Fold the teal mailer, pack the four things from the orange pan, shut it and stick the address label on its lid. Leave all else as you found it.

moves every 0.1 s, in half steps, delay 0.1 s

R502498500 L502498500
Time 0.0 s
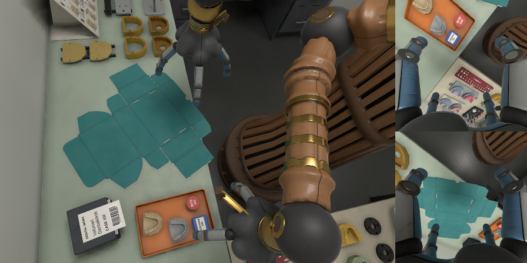C565 R510645365500600500508500400196t500390679i609500679m500609679r391500679e561581456 L542647249500600500492500600195t500610679i610500679m500390679r390500679e578581347

Lt500491504i495500502m500505502r505500502
Lt500455512i483498507m500517507r517499507
Lt500418508i445496512m499555512r555498512
Lt500394486i434496509m499566509r566497509
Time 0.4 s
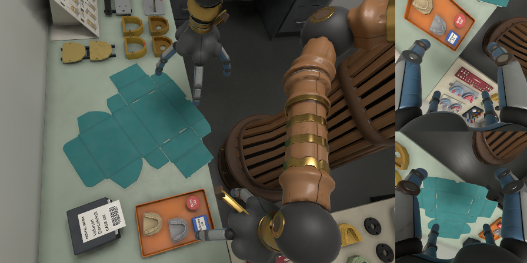C565 R510645365500600500508500400196t500390679i609500679m500609679r391500679e561581456 L542647249500600500492500600132t500562691i589498687m500411687r411499687e578581347

Lt500413472i440497502m499560502r560497502
Lt500452476i468498498m500532498r532498498
Li491499499m500508499r508499499
Lt500494496i500500499m500500499r500500499
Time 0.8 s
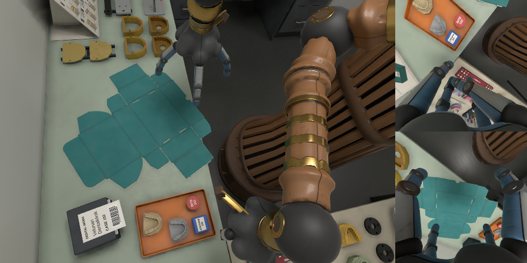C565 R510645365500600500508500400196t500390679i609500679m500609679r391500679e561581456 L542647249500600500492500600000t500477664i534495690m499466690r466496690e578581347

Lt500504503i495502490m500504490r504502490
Lt500513509i491504469m501507470r508503470
Lt500521514i500504451m501499451r500503451
Lt500522513i508503459m501496457r493502459
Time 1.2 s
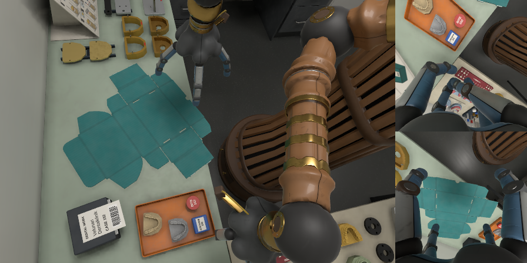C565 R510645365500600500508500400196t500390679i609500679m500609679r391500679e561581456 L542647249500600500492500600000t500477664i522499657m499463668r477499658e578581347

Lt500522513i512501476m501503469r489501476
Lt500506502i505501491m500495493r495500491
Lt500502501i504500496m500497496r497500496
Rt500501500i498500500m500498500r502500500 Lm500499495
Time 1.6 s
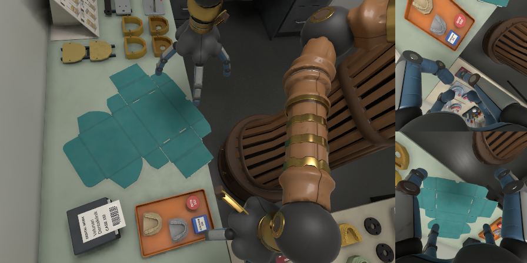C565 R510645365500600500508500400196t500390679i609500679m500609679r391500679e561581456 L542647249500600500492500600015t500500678i533500632m500465635r467500633e578581347

Rt500505501i492500502m500492502r508500502
Rt500526508i483500505m500483505r517500505
Rt500526507i483500504m500483504r517500504
Rt500527505i483500503m500483503r517500503
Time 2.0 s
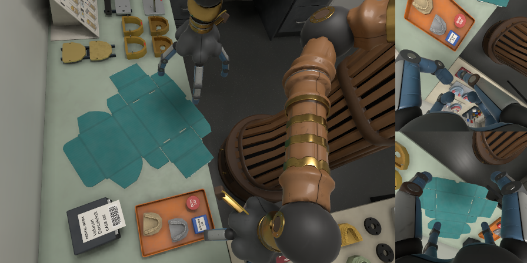C565 R510645365500600500508500400163t500412686i595500683m500595683r405500683e561581456 L542647249500600500492500600015t500500679i534500632m500466632r466500632e578581347

Rt500527503i483500503m500483503r517500503
Rt500527500i486500502m500486502r514500502
Rt500525499i487500502m500487502r513500502
Rt500521498i487500501m500487501r513500501
